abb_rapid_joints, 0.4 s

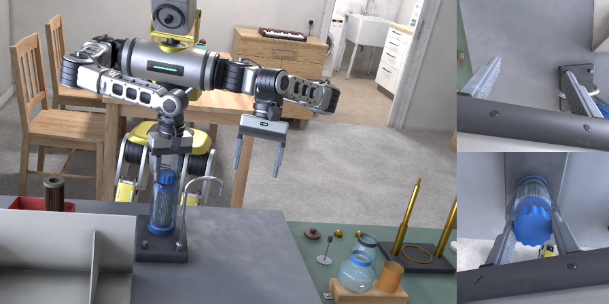R joints 92 -5 -94 78 -87 86 -132, 399 106 200, 0 0 -100, 58 -82 0, 45. L joints 95 65 -77 99 -96 90 33, 500 341 319, 34 -1 -94, 0 -100 1, 83. Torso joints 421. Base. Camera 1534 371 796, -91 -9 -40, -16 98 14
T_ROB_R: MoveAbsJ [92.5,-4.9,-94.1,78.4,-86.7,86.3,-132.1], vmax, fine, tool0;
T_ROB_R: g_MoveTo 45.3;
T_ROB_L: MoveAbsJ [94.9,65.1,-77.4,98.9,-95.9,89.9,33.4], vmax, fine, tool0;
T_ROB_L: g_MoveTo 83.2;
Set_torso [421.4];
Set_base [0.0,0.0,0.0];

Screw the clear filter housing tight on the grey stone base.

T_ROB_R: MoveAbsJ [92.4,-5.0,-95.1,78.4,-86.6,85.3,-94.1], vmax, fine, tool0;
T_ROB_R: g_MoveTo 35.4;
T_ROB_L: MoveAbsJ [94.3,65.3,-77.6,99.3,-96.2,89.1,33.6], vmax, fine, tool0;
Set_torso [426.9];
